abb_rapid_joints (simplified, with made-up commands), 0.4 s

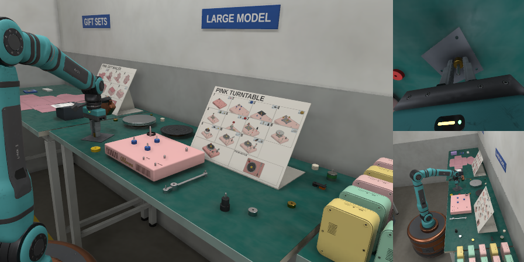R joints -82 -1 116 0 65 28, 142 550 19, 0 0 -100, -80 60 0, 21. Base. Camera 579 -756 460, 2 95 -30, 100 -1 3
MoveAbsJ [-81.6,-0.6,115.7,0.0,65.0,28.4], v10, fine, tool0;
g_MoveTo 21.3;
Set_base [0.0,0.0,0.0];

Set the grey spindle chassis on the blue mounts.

MoveAbsJ [-80.8,-2.0,114.6,0.0,67.0,26.2], v20, fine, tool0;
g_MoveTo 0.0;
Set_base [0.2,0.1,0.0];
